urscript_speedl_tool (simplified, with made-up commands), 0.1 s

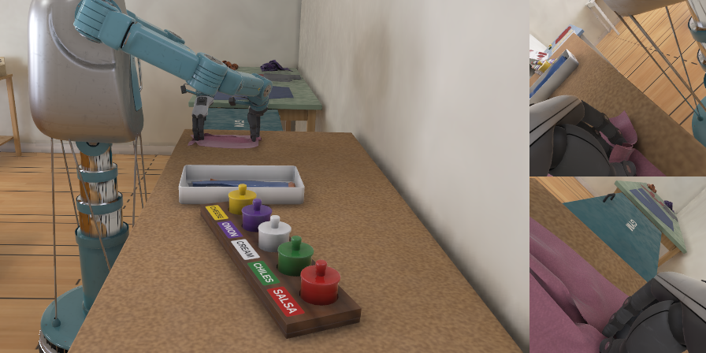R -24 443 1731, 0 100 0, 2 0 100, 4, tips 16 38 124, 21 53 125, 4 62 124. L -215 443 1729, 0 100 0, 1 0 100, 4, tips 16 -39 123, 21 -66 125, 4 -50 125. Base. Camera 458, 1 32 95, 100 -3 0

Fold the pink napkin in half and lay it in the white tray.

right: speedl(in_tool([0.003, -0.002, -0.007, 0.00, 0.00, 0.00]), a=5)
right: rq_move(255)
right: set_thumb([0.010, 0.054, -0.029])
right: set_index([-0.004, -0.037, -0.019])
right: set_middle([0.000, -0.022, -0.009])
left: speedl(in_tool([-0.002, 0.001, -0.006, 0.00, 0.00, 0.00]), a=5)
left: rq_move(255)
left: set_thumb([0.006, -0.057, -0.028])
left: set_index([-0.005, 0.040, -0.014])
left: set_middle([-0.001, 0.026, -0.014])
set_base([0.000, 0.000, 0.00])
